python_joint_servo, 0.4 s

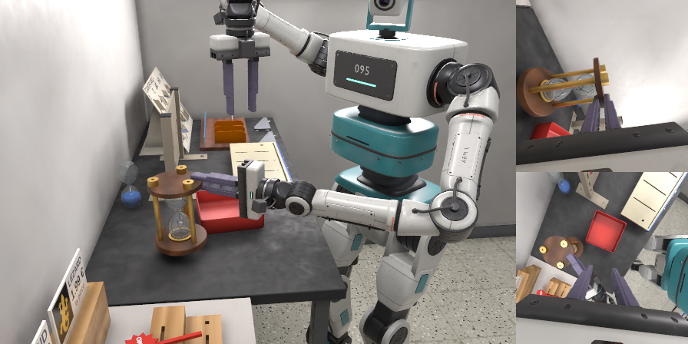R joints 122 23 -98 86 -61 97 160, 451 -91 358, 0 0 -100, -99 14 0, 45. L joints 45 27 -67 92 -115 1 77, 576 -94 198, 55 -84 -2, 2 -1 100, 10. Torso joints 390. Base. Camera 977 748 645, -51 -75 -42, -83 56 0
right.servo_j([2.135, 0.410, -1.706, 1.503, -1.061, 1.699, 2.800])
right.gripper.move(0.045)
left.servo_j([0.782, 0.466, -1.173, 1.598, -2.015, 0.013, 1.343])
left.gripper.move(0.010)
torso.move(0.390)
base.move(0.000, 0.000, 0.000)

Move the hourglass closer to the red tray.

right.servo_j([2.080, 0.409, -1.738, 1.538, -1.106, 1.630, 2.831])
left.servo_j([0.802, 0.768, -1.333, 1.874, -2.122, -0.139, 1.512])
left.gripper.move(0.001)
